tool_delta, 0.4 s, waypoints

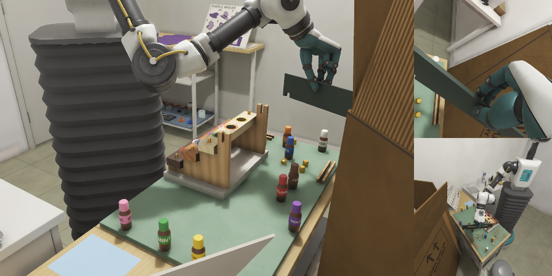R 272 257 831, 12 96 -24, 89 1 46, 1, tips 15 38 124, 24 55 126, 6 55 125, -10 42 56, -22 42 51. Base. Camera 513, 0 43 90, 100 0 0

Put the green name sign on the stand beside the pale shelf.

R512473479486501448499t501512496i499494498m500494497r500500500l500500500 B500500500
